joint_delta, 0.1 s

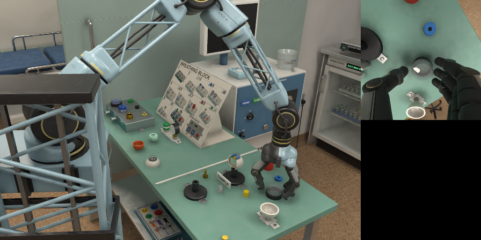R joints 62 52 -23 101 33 35 4, 194 -662 39, 0 0 -100, -32 -95 0, 63, tips 0 -44 175, 30 42 179, 0 43 178, -30 42 178. Torso joints 618. Base. Camera -779 -287 790, 89 -4 -45, -5 -100 0

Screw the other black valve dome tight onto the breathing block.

R500500501500500499499497t500503500i500496499m500497500r500497500 B500500500
